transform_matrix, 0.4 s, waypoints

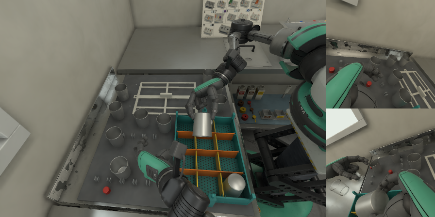R 465 38 187, 2 87 -49, 98 -11 -15, 44, tips 15 16 124, 24 75 125, 6 75 126, -10 42 56, -22 42 51. L 596 145 184, -13 -86 -50, -99 8 11, 75, tips 15 -1 124, 24 -91 126, 6 -92 125, -10 -41 66, -22 -40 59. Base. Camera 533 397 624, 11 -66 -74, -99 -9 -7
right matrix: 0.183 0.983 0.023 0.465 0.479 -0.110 0.871 0.038 0.858 -0.148 -0.491 0.187; gripper: 0.044; thumb: 0.015 0.016 0.124; index: 0.024 0.075 0.125; middle: 0.006 0.075 0.126; ring: -0.010 0.042 0.056; little: -0.022 0.042 0.051
left matrix: 0.054 -0.990 -0.128 0.596 -0.509 0.083 -0.857 0.145 0.859 0.112 -0.500 0.184; gripper: 0.075; thumb: 0.015 -0.001 0.124; index: 0.024 -0.091 0.126; middle: 0.006 -0.092 0.125; ring: -0.010 -0.041 0.066; little: -0.022 -0.040 0.059
base: 0.000 0.000 0.000

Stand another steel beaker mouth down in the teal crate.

right matrix: 0.129 0.991 -0.016 0.420 0.821 -0.098 0.563 0.047 0.556 -0.086 -0.827 0.172; gripper: 0.029; thumb: 0.016 0.039 0.120; index: 0.023 0.064 0.124; middle: 0.006 0.063 0.123; little: -0.021 0.042 0.051
left matrix: 0.074 -0.992 -0.100 0.659 -0.844 -0.009 -0.537 0.158 0.532 0.124 -0.838 0.163; thumb: 0.015 -0.002 0.124; index: 0.024 -0.092 0.126
